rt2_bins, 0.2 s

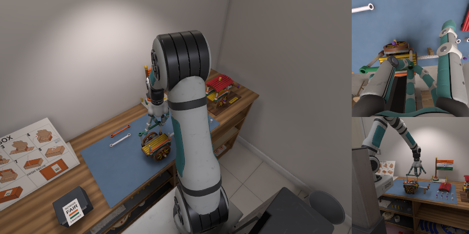R 512 -179 194, 1 1 -100, -88 -48 -2, 14, tips 0 -14 146, 97 -32 142, 9 13 146, -9 12 146, -95 -31 143. Base. Camera 2 135 887, 51 -43 -74, -65 -76 0

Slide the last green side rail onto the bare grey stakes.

0 129 128 124 128 128 128 254 128 128 128 128 128 128 128 128 128 128 128 128 128 128 128 128 128 128
